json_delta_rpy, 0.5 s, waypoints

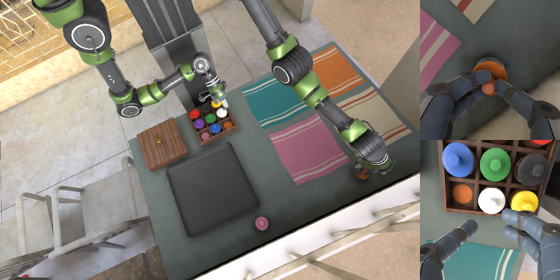R 176 55 120, 0 0 -100, -98 -19 0, 30, tips 0 -24 146, 12 23 146, -12 23 147. L 702 426 54, 1 0 -100, 77 64 1, 4, tips 0 12 145, 12 -7 146, -12 -10 147. Base. Camera 771 -46 1081, -43 -2 -90, 40 90 -20

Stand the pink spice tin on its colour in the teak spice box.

{"right": {"position": {"x": 206.4, "y": 4.4, "z": -3.4}, "rotation": {"roll": 0.1, "pitch": -0.3, "yaw": -15.5}, "thumb": {"thumb_x": 0.0, "thumb_y": 0.3, "thumb_z": -0.1}, "index": {"index_x": 0.0, "index_y": 0.2, "index_z": 0.0}, "middle": {"middle_x": 0.0, "middle_y": 0.1, "middle_z": 0.0}}, "left": {"position": {"x": -13.1, "y": -17.2, "z": 68.1}, "rotation": {"roll": -0.4, "pitch": 0.5, "yaw": -0.5}, "grip": 0.00, "thumb": {"thumb_x": 0.0, "thumb_y": -12.0, "thumb_z": -5.0}, "index": {"index_x": 0.0, "index_y": 7.8, "index_z": -3.7}, "middle": {"middle_x": 0.0, "middle_y": 11.8, "middle_z": -4.9}}, "base": {"forward": 0.1, "left": 0.0, "turn_left": 0.0}}
